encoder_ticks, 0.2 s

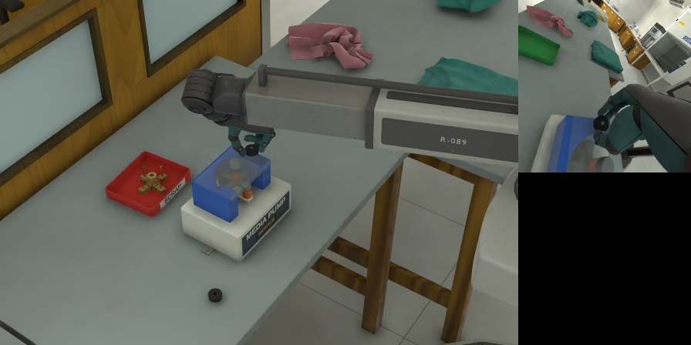R joints -17 87 213 -27 -112 131, 672 98 176, 0 0 -100, -48 -88 0, 25, tips 13 27 122, 24 66 123, 6 67 123, -8 29 66, -17 31 57. Torso joints 697. Base. Camera -128 1194 1337, 43 -60 -67, -82 -57 -2
1855,3034,213,1739,768,3539,25,13,27,122,24,66,123,6,67,123,-8,29,66,-17,31,57,697,0,0,2048

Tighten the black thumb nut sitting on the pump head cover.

1855,3034,214,1740,767,3537,28,14,24,122,24,69,123,6,69,123,-8,29,65,-16,31,57,697,0,0,2048
